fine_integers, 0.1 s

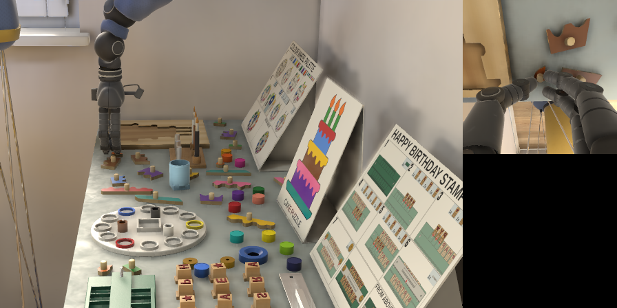R 419 4 31, 0 -1 -100, -42 -91 1, 8, tips 0 -16 177, 15 15 178, -15 15 178. Camera -174 -1880 648, 43 85 -31, 90 -44 2
41881,393,3145,30603,-6666,-18,840,0,-1565,17670,1517,1526,17788,-1517,1525,17788

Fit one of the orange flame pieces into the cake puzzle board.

41880,394,3148,30606,-6662,-18,0,0,-1074,17672,1517,1031,17791,-1517,1026,17790
